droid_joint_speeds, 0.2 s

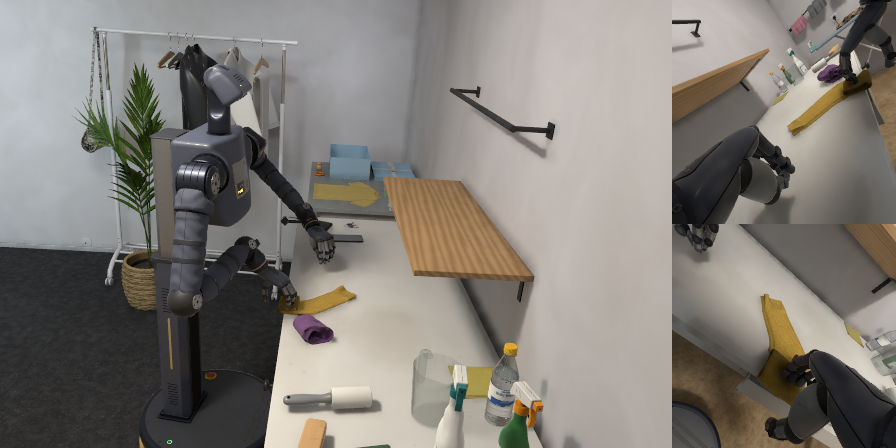R joints 1 29 -72 129 -25 -86 64, 262 -62 128, 2 0 -100, 99 17 2, 59, tips 15 10 124, 21 84 125, 4 84 125, -13 84 121, -27 87 109. L joints -33 64 -11 115 -54 15 93, 350 240 156, 26 -29 -92, -63 68 -39, 0, tips 10 -42 121, 21 -48 125, 4 -52 126, -13 -51 122, -27 -53 109. Torso joints 751. Base. Camera 683 -1699 1042, -14 93 -35, 98 17 6

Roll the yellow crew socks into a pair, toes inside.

[-0.28, 0.19, -0.20, -0.20, -1.03, 0.59, 0.48, 0.37, 0.000, 0.000, 0.000, 0.000, 0.000, 0.000, 0.000, 0.000, 0.000, 0.000, 0.000, 0.000, 0.000, 0.000, 0.000, 0.01, 0.00, -0.01, 0.00, 0.00, 0.00, 0.01, 1.00, 0.000, 0.000, 0.000, 0.000, 0.000, 0.000, 0.000, 0.000, 0.000, 0.000, 0.000, 0.000, 0.000, 0.000, 0.000, 0.000, 0.000, 0.000, 0.00]
